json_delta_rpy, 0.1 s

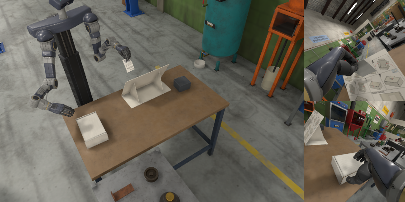R 526 -396 991, 12 46 -88, 86 40 33, 70, tips 15 5 124, 21 89 125, 4 89 125, -12 90 122, -27 90 109. L 507 212 1137, 66 -2 -75, -75 3 -66, 0, tips 15 -41 124, 21 -52 125, 4 -53 126, -12 -49 121, -28 -49 110. Base. Camera 1800 -755 2186, -52 50 -69, 71 70 -4

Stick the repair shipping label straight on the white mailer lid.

{"right": {"position": {"x": 0.3, "y": 0.4, "z": 0.0}}, "left": {"position": {"x": 0.3, "y": 0.4, "z": -0.2}}, "base": {"forward": -5.0, "left": -28.1, "turn_left": 0.1}}
